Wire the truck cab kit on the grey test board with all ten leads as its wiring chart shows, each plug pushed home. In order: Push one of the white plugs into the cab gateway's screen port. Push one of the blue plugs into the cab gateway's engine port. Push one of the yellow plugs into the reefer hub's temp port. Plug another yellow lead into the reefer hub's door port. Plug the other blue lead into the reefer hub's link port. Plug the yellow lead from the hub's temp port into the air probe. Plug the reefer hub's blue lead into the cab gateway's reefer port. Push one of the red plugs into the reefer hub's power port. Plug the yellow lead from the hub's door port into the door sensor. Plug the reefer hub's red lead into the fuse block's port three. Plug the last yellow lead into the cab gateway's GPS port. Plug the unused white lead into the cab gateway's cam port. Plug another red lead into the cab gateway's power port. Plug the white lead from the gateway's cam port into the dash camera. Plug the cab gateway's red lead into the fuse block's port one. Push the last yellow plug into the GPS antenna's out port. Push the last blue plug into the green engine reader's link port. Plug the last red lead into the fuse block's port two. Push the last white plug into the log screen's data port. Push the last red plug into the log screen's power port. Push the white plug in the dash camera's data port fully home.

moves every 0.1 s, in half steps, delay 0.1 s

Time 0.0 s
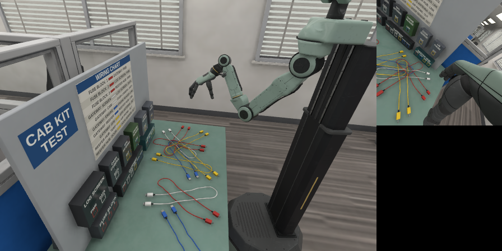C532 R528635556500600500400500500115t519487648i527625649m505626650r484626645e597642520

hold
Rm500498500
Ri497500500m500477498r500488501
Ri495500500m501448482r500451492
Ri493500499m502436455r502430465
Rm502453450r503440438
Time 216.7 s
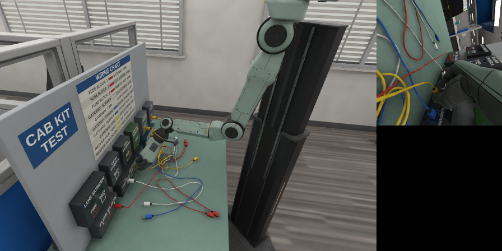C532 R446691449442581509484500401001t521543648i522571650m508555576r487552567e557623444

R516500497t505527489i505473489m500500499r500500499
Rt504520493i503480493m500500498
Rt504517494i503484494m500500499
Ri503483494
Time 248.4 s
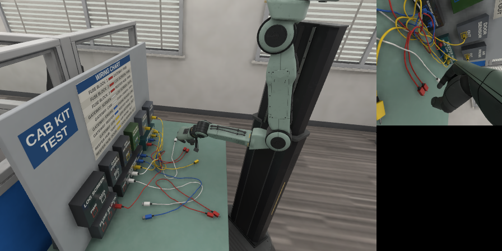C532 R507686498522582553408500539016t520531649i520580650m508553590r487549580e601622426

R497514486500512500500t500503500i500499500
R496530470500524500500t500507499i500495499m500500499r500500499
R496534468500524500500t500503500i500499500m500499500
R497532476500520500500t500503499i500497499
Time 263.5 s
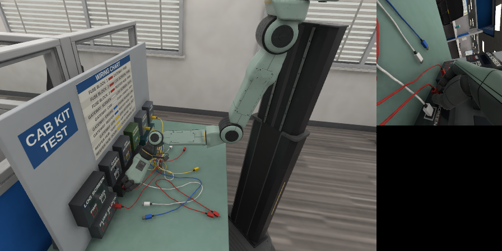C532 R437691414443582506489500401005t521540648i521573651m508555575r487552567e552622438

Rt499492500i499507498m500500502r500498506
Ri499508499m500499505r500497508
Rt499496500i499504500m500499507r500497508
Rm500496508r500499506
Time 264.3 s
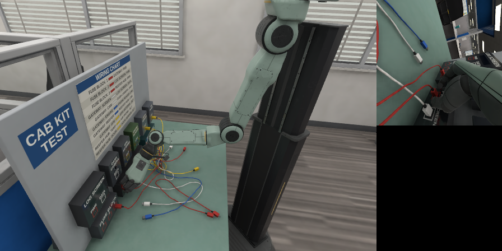C532 R437689414443582506489500401015t520532649i520580650m508552588r487548579e553622438

R538454494
R542454495
R538462494
R526474496500500498500
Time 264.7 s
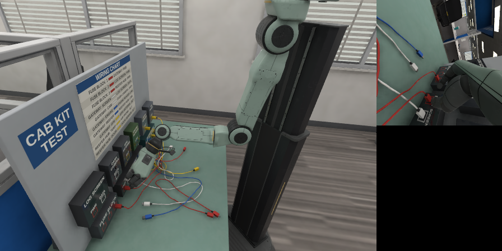C532 R445679413442582506489500401015t520532649i520580650m508552589r487548579e562624437

hold
hold
hold
hold
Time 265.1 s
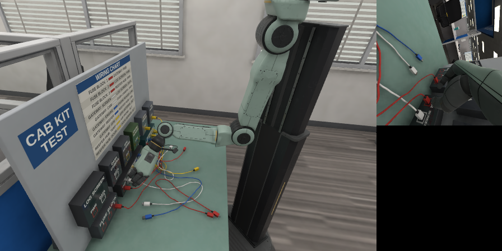C532 R448677413443582506489500401015t520532649i520580650m508552589r487548579e565625437

R502498500
hold
hold
hold
R538476494i500501500
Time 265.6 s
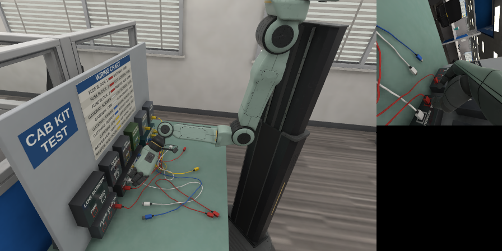C532 R448677413443582506489500401015t520532649i520580650m508552589r487548579e565625437

R577452491500502500500
R590450499500508498500
R583458513500514496500
R564478536500522492500
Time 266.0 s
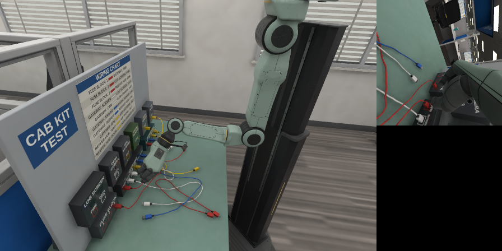C532 R461669412444582507487500401015t520532649i520581650m508552589r487548579e578625436

R543498555501530490500
R532506564501536488500
R530504564501536488500
R528502562503536488500
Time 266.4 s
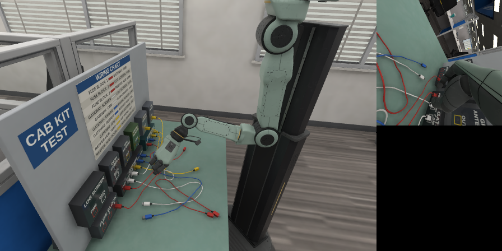C532 R472667423452586518466501406015t520532649i520581650m508552589r487548579e591624435

R524502562505538488500
R516502563505538490500
R512504565504536492500
R510506565504536494500
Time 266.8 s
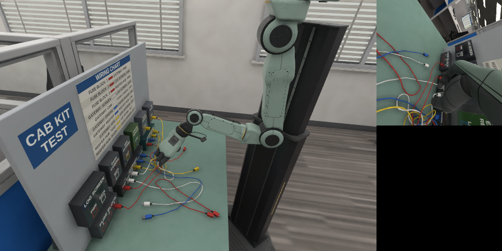C532 R478667437466589531442506419015t520532649i520581650m508552589r487548579e596623433

R508504563504538496500
R506504562504538498500
R504506564504538502500
R506506564506538502500
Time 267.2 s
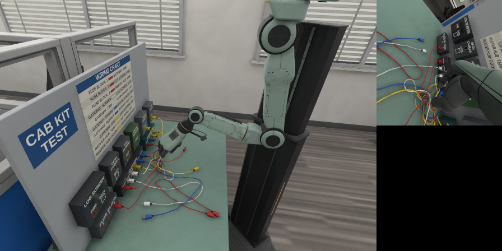C532 R481668450477589539425509435015t520532649i520581650m508552589r487548579e596623432

R506506564506538502500
R506506562506538504500
R506506562508538504500
R506506560508536504500
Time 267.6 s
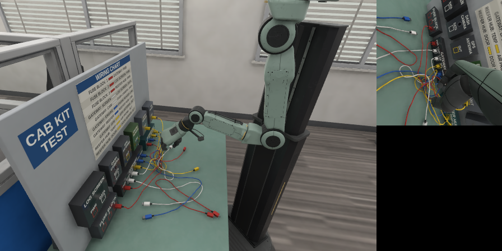C532 R483670466489588547408509463015t520532649i520581650m508552589r487548579e597623430

R504504560508536504500
R500504562510538505500
R496508560508538502500
R494512560508536504500
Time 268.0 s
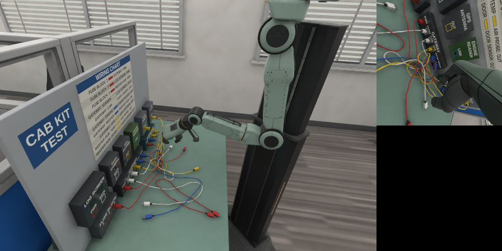C532 R484671480501585552401507490015t520532649i520581650m508552589r487548579e595623431

R492516562508536504500
R488522561508536504500
R484526561508536504500
R485530555506532504500
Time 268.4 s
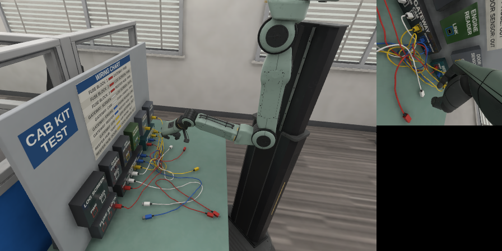C532 R483673491512583554401504515015t520532649i520581650m508552589r487548579e587625433

R485536547504526504500
R490542531504516504500
R495542514
R500528504502502502500
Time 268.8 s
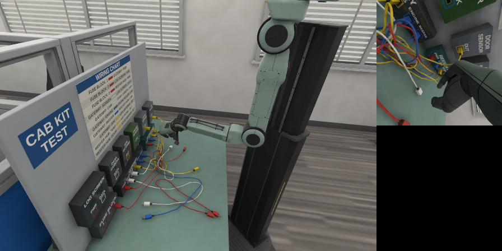C532 R480682503521582553407500537015t520532649i520581650m508552589r487548579e578625436

hold
R500500500500500500500
hold
hold
R500512502486494505500
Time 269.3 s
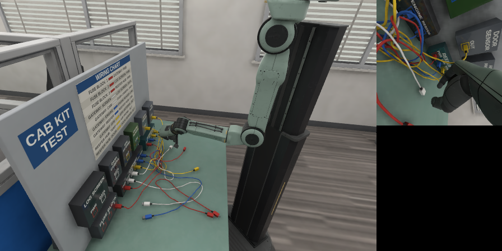C532 R480686504521582553407500538015t520532649i520581650m508552589r487548579e578625436

R502522504473490508500
R504522508473490510500
R502522508475490511500
R502532504484494507500
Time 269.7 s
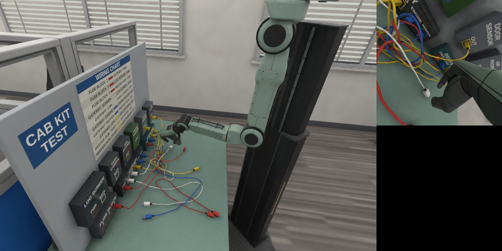C532 R480690504514590541405500532015t520532649i520581650m508552589r487548579e578625436

R500540502492498504500
R500538500
R500528498
R502516498
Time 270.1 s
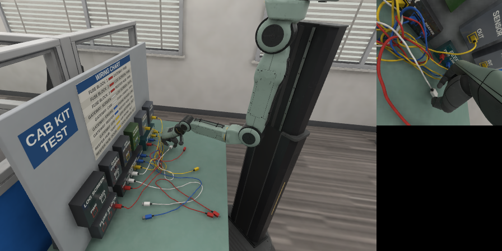C532 R480698505510594534404500529015t520532649i520581650m508552589r487548579e576625437

hold
hold
R500500500
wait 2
Rt500502500i500499500
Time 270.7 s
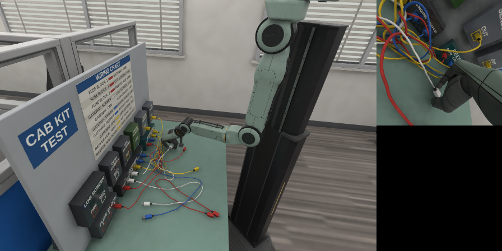C532 R480700504510593534404500530015t520532649i520581650m508552589r487548579e576625437

Rt500505500i500495500
hold
Rt500504500i501495500
Rt500504500i501495500
Rt500504500i501495500
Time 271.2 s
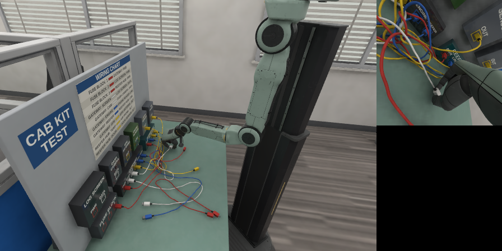C532 R480700504510593534404500530007t520537649i521576650m508552589r487548579e576625437

Rt499504500i500495500
Rt499504500i500495500
Rt500507498i501492498
Rt503523492i504477491m500500497r500501497
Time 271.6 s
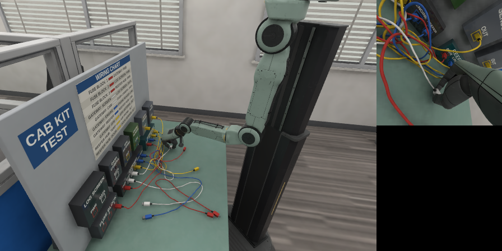C532 R480700504510593534404500530003t519540649i521572651m508552589r487548579e576625437

Rt505536484i507465483m500500496r500500496
Rt505539482i507462481
Rm500500496r500500497
Ri507463481m500500496r500500497
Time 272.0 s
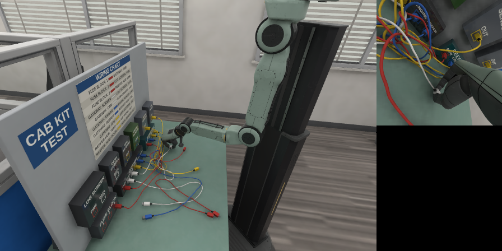C532 R480700504510593534404500530000t519542648i522570650m508552586r487548576e576625437

Rm500500496r500500497
Rm500500496r500501497
Rm500500496r500501497
R500496500
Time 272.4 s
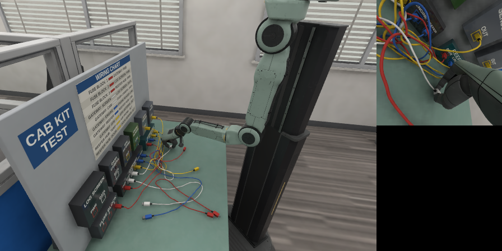C532 R480700504510593534404500530000t516543648i522570650m508552581r487549572e576625437

R500480500i507462480m500501497r500501497
R500462500500498500500
R502442500498494500500
R506426500498490500500m500501499r500502499
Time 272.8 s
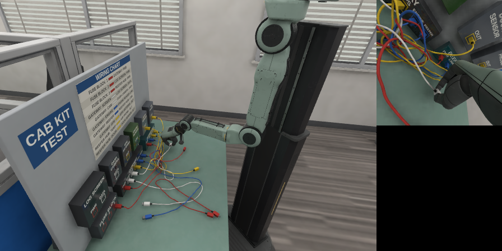C532 R480694504510594534404500528000t516543648i522570650m508553577r487550568e577625436

R509420490498480502500
R509424479498470502500
R508440466500466502500
R503458456502466502500
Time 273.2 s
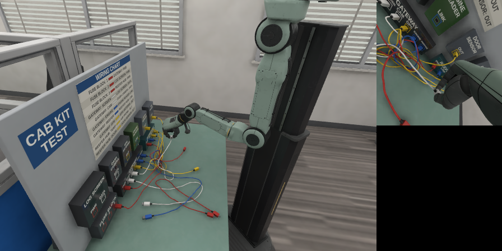C532 R482677501502594534401498511000t516543648i522570650m508554576r487552568e581625433

R501474446502464502500
R498482440502464500500
R496486438504466500500
R494488436504464502500
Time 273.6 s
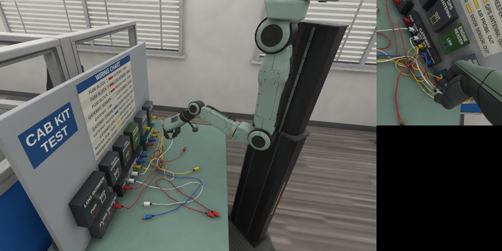C532 R481671489492593536401497484000t516543648i522570650m508554576r487552568e586625430

R494490434502464500500
R492490433502464500500
R490488433502464500500
R488488435500464500500
